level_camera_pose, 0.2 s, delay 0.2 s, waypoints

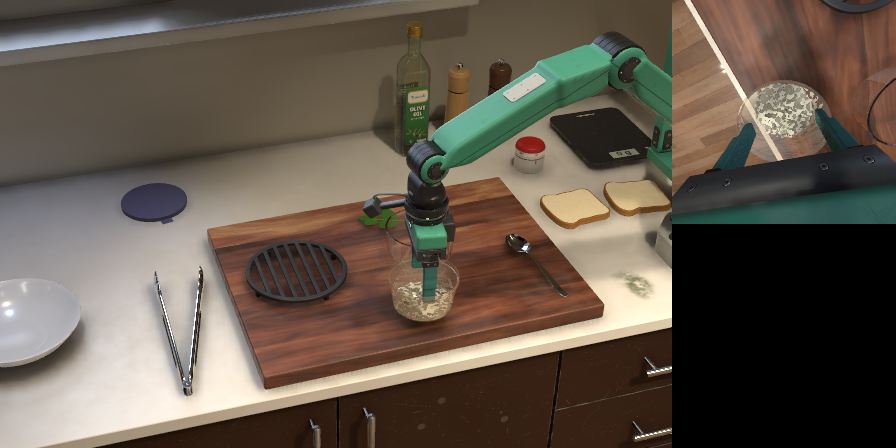R 131 1096 1472, 0 100 0, -12 0 99, 83. Camera 1212, -1 56 83, 100 1 0
R533774618500600500488500599083

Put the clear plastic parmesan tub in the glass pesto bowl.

R534761638500600499488501599086
